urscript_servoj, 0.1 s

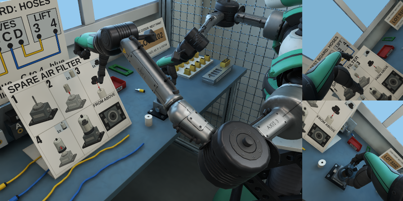R joints 103 16 -90 107 58 -96 99, 471 53 121, 2 1 -100, 99 -16 1, 46, tips 16 16 124, 24 77 125, 6 78 125, -9 40 63, -21 39 56. L joints 93 71 -61 99 90 -53 -7, 599 292 290, 42 -9 -90, -76 52 -40, 96, tips 15 12 123, 24 -105 124, 6 -106 125, -10 -40 67, -22 -39 60. Torso joints 230. Base. Camera 159 839 627, 35 -75 -56, -91 -42 -1
servoj([1.8050, 0.2867, -1.5733, 1.8741, 1.0078, -1.6682, 1.7201]) # right
rq_move(133) # right
set_thumb([0.016, 0.016, 0.124]) # right
set_index([0.024, 0.077, 0.125]) # right
set_middle([0.006, 0.078, 0.125]) # right
set_ring([-0.009, 0.040, 0.063]) # right
set_little([-0.021, 0.039, 0.056]) # right
servoj([1.6271, 1.2478, -1.0633, 1.7340, 1.5769, -0.9264, -0.1298]) # left
rq_move(0) # left
set_thumb([0.015, 0.012, 0.123]) # left
set_index([0.024, -0.105, 0.124]) # left
set_middle([0.006, -0.106, 0.125]) # left
set_ring([-0.010, -0.040, 0.067]) # left
set_little([-0.022, -0.039, 0.060]) # left
set_torso([0.230])
set_base([0.000, 0.000, 0.0000])

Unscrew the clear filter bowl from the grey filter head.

servoj([1.7876, 0.4389, -1.5596, 1.9585, 1.0242, -1.3767, 1.2861]) # right
rq_move(173) # right
set_thumb([0.016, 0.039, 0.119]) # right
set_index([0.023, 0.064, 0.124]) # right
set_middle([0.006, 0.063, 0.122]) # right
set_ring([-0.009, 0.040, 0.060]) # right
set_little([-0.020, 0.039, 0.054]) # right
servoj([1.6272, 1.2479, -1.0634, 1.7351, 1.5759, -0.9265, -0.1287]) # left
set_middle([0.005, -0.106, 0.125]) # left
set_ring([-0.010, -0.040, 0.066]) # left
set_little([-0.021, -0.039, 0.059]) # left
set_base([0.000, 0.000, 0.0002])
